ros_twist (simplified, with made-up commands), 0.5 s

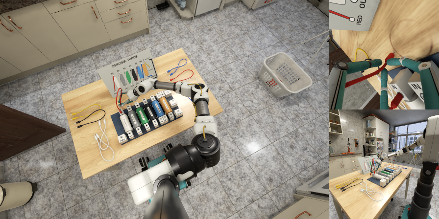R 609 78 60, 22 70 -68, -92 -8 -38, 12, tips 0 -12 199, 11 7 199, -11 7 199. Base. Camera 47 -31 1121, 32 -16 -93, -44 -90 0

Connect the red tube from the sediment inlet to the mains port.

twist: {linear: {x: 0.000, y: 0.000, z: 0.000}, angular: {x: 0.00, y: 0.00, z: 0.00}}
gripper: {position: 0.000}
thumb: {thumb_x: 0.000, thumb_y: 0.015, thumb_z: 0.001}
index: {index_x: -0.010, index_y: -0.007, index_z: 0.001}
middle: {middle_x: 0.012, middle_y: -0.007, middle_z: 0.000}
cmd_vel: {linear: {x: 0.000, y: 0.000}, angular: {z: 0.000}}
